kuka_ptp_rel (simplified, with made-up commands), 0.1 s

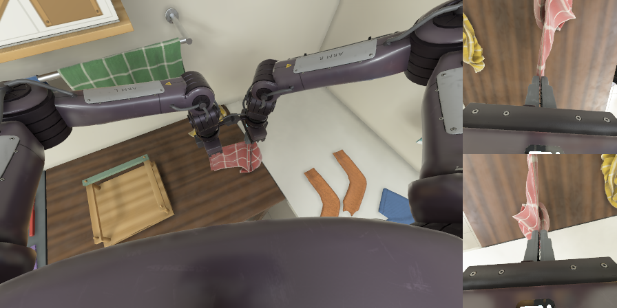R joints 101 29 -126 97 -52 4 56, 501 -124 976, 8 8 -99, 98 19 9, 2. L joints 83 16 -101 89 -72 -11 84, 475 4 976, 10 -6 -99, -98 -20 -9, 2. Torso joints 863. Base. Head -8 60. Camera 123 -10 1556, 49 -7 -87, -14 -99 0

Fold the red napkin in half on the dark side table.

R: PTP_REL {A1 -0.99, A2 -0.88, A3 -0.04, A4 -1.30, A5 0.30, A6 0.54, A7 -0.74}
R: GRIP(3.0)
L: PTP_REL {A1 -0.78, A2 0.47, A3 -0.12, A4 0.07, A5 0.39, A6 -0.24, A7 0.59}
L: GRIP(3.0)
